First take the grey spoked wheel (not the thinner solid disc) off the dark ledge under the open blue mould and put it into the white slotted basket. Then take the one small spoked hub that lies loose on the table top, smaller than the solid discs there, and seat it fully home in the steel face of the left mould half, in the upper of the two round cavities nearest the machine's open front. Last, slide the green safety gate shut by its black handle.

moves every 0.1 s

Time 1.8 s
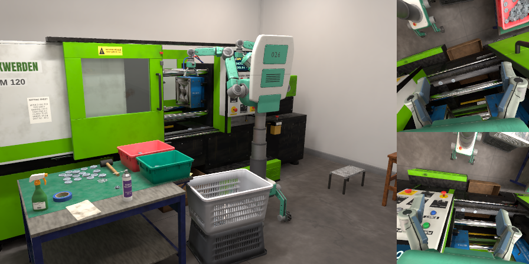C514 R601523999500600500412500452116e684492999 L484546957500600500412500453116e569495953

R502499499 L502498499
R502500499 L502500499
R502505499e497507501 L502504500e497507501
R502511500e497514501 L502511500e497514501
R502518500e497521500 L502517500e497520501
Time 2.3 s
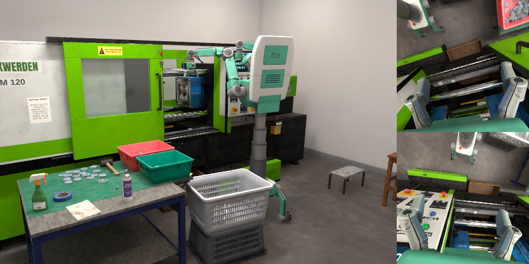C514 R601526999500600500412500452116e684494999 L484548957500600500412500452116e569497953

R502522500e498522501 L502521500e498523501
R502527499e499523502 L502526499e498523502
R502524499e499522502 L502524499e498523502
R502521499e498522501 L502520499e497522501
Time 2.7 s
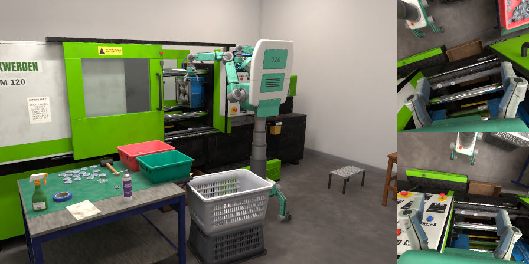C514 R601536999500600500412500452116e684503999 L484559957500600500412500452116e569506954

R502517500e497522500 L502517500e497522500
R502519499e497522500 L502518499e497522500
R502520499e498522500 L502519499e497522501
R502519499e497522501 L502519499e497522501
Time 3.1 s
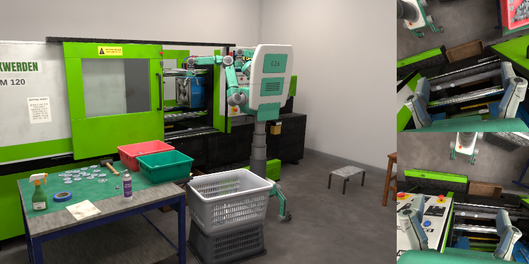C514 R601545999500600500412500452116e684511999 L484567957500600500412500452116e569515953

R502519500e497522501 L502519500e497522501
R502520500e498522501 L502519500e497522501
R502520500e498522500 L502519500e497522501
R502519499e497522500 L502519499e497522500
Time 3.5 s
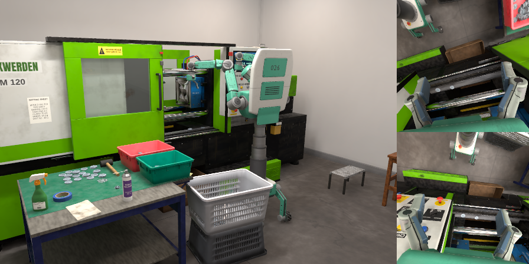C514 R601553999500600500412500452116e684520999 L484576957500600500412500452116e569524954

R502519499e497523500 L502519499e497522500
R502520499e497523501 L501519499e497523500
R502520500e497523501 L501519500e497523501
R502518500e497523500 L502518500e498522501
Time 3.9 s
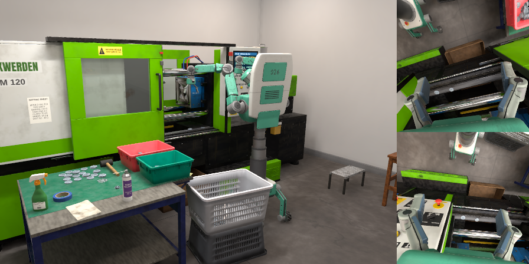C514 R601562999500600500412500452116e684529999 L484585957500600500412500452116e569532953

R502514500e496522499 L502514500e498522500
R502509499e496517499 L502507499e498516500
hold
hold
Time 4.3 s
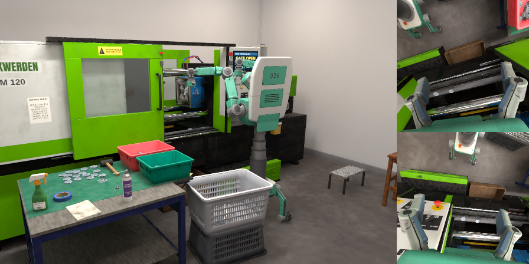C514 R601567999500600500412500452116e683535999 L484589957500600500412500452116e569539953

hold
L502500500
hold
B500500501
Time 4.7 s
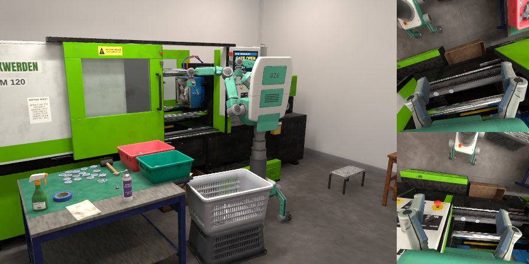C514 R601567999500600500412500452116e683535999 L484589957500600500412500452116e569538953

B502501507
B504502517
R501499499 B507503529
B510505541
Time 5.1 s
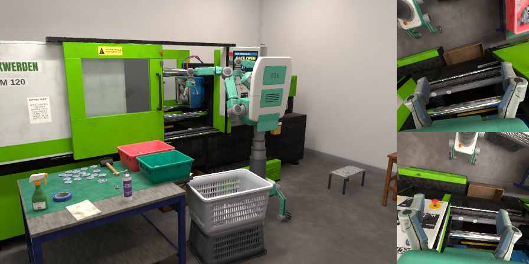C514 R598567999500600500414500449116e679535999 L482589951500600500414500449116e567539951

B513506551
B514507559
B516508567
B518509574
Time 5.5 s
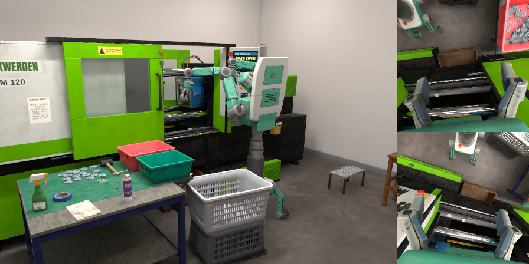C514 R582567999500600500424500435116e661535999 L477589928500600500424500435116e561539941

B519510579
B519510582
B519510583
B520510583
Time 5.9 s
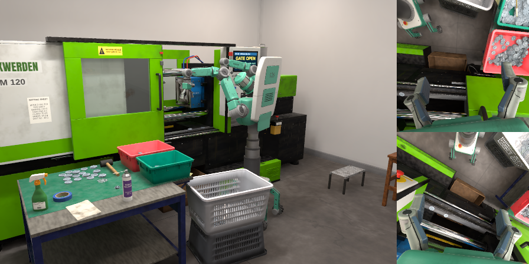C514 R561567990500600500441500419116e636535999 L477589893500600500441500419116e556538926

B520510582
B519510578
B517509573
B516508567
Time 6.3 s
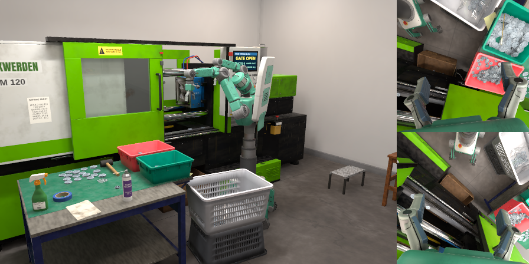C514 R545567974500600500460500408116e610535999 L484589861500600500460500408116e554538910

B514507560
B512506550
B509505539
B507503529
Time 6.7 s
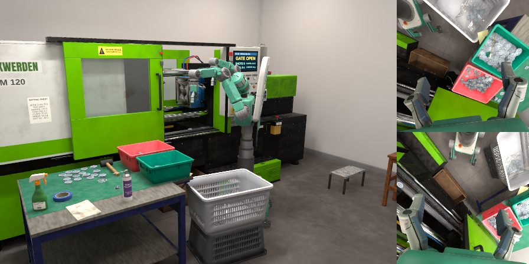C514 R536567961500600500475500403116e593535999 L493589841500600501474501403116e555538900

B504502518
B504501508
B511500509
B526500519
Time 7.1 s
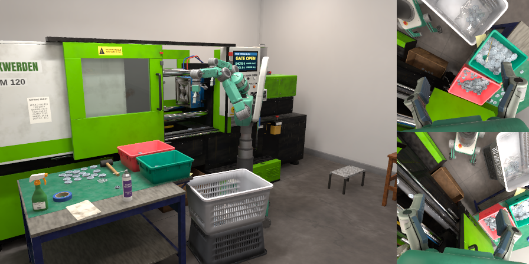C514 R534566958500600500478500402116e587535999 L496589836500600500478500402116e554539898

B541500531
B553501538
B558501542
B557501542
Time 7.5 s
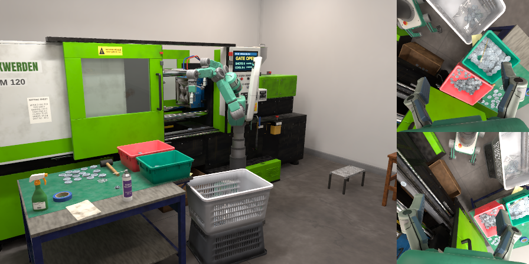C514 R513567954500600500488500401116e560535999 L487589829500600500488500401116e540539895

B549501537
B537501528
B522500516
hold
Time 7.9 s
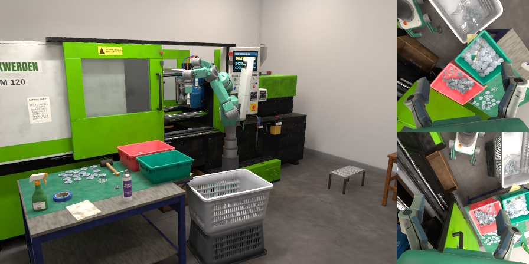C514 R496567948501600500497500400116e539535999 L481590820500600501497501400116e529538892

hold
hold
hold
hold
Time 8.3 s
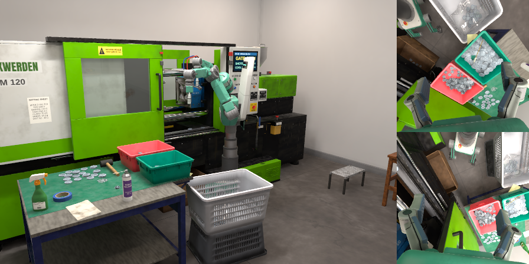C514 R498566948500600500497500400116e539535999 L483589821500600500497500400116e529538893

hold
hold
hold
hold
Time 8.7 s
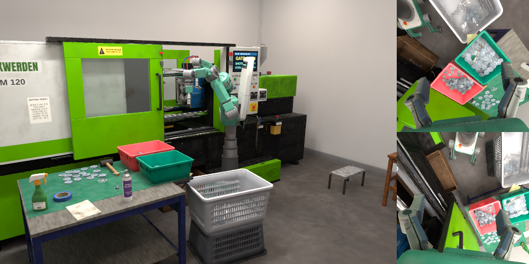C514 R498567948500600500497500400116e539535999 L482589821500600500497500400116e529539892

hold
R499509505500503501500
R498520509501505502495
R496532514502508504500
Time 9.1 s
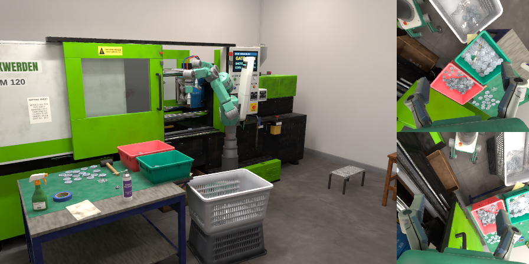C514 R496572950498600501492501400116e539535999 L482589821500600500497500400116e529539892

R493538516502510505490
R492545518503512505500e494502516
R491549519503513505490e488506516
R491551520503513506500e491505512
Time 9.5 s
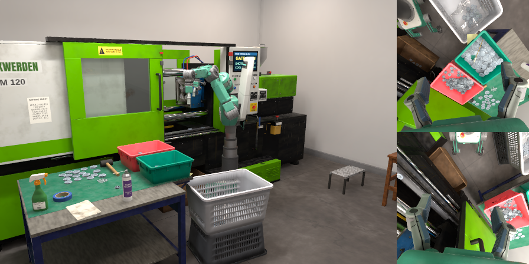C514 R492592957492599506475504403103e539535999 L482589821500600500497500400116e529538892

R491550520503513506495e498502505
R492550520503513506500e499500499
R492550519503513506496e498500494
R491551519503513506500e497501490
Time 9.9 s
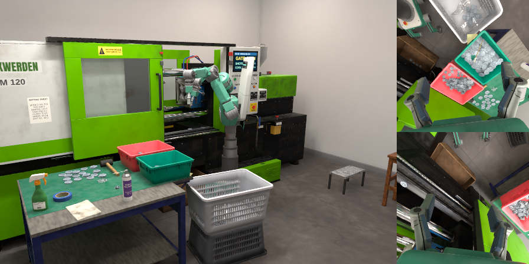C514 R488614965485598513457505410094e538535999 L482589821500600500497500400116e529539892

R491551520503513506496e496502485
R491550520503513506500e495503481
R492549519503513506496e493504477
R492550520503513506500e491506473
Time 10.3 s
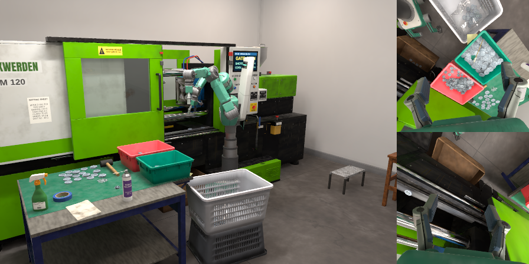C514 R484635973481596521440505420086e536536999 L482589821500600500497500400116e529539892

R492550522503512506496e490508470
R492549525503512506500e489510470
R493546528502511506497
R493543533502510505500e484514480
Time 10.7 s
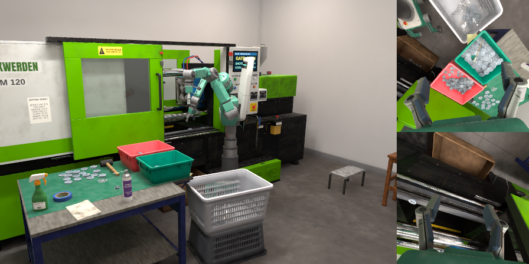C514 R481656983477593528427503432079e532540999 L482589821500600500497500400116e529539892

R494540537502510504500e479515487
R495537541502509504500e477515496
R497533545502507504497e479514499
R498528549501505503500e484512499
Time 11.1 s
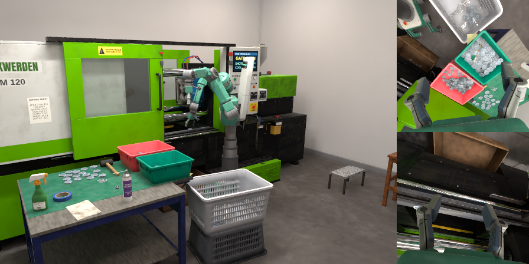C514 R479670998477592533420501440076e524546999 L482589821500600500497500400116e529539892

R499523551501504502500e488510495
R500518552e491509494
R500514554501502501500e489508503
R501511555e486507517
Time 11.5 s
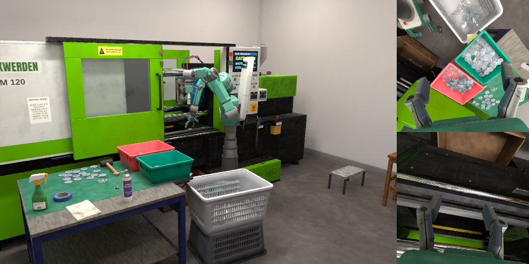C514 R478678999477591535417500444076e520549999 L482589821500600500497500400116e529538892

R502510556e483507534
R502510557e484507542
R502509557e486507550
R502509556e490508568
